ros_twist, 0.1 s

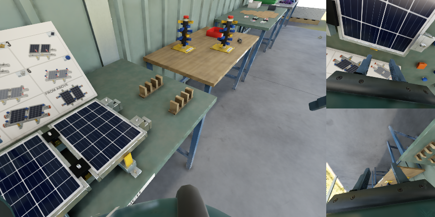R 438 -351 262, 51 0 -86, -2 100 -1, 60. L 273 552 135, 13 25 -96, -90 43 -1, 50. Base. Head 8 43. Camera 111 12 507, 72 11 -68, 15 -99 0

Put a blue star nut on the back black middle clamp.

right_twist: {linear: {x: 0.000, y: 0.000, z: 0.000}, angular: {x: 0.00, y: 0.00, z: 0.00}}
right_gripper: {position: 0.060}
left_twist: {linear: {x: -0.201, y: 0.179, z: -0.026}, angular: {x: 0.00, y: 0.00, z: 0.08}}
left_gripper: {position: 0.050}
cmd_vel: {linear: {x: 0.000, y: 0.000}, angular: {z: 0.00}}
head: {pan: 0.00, tilt: 0.00}
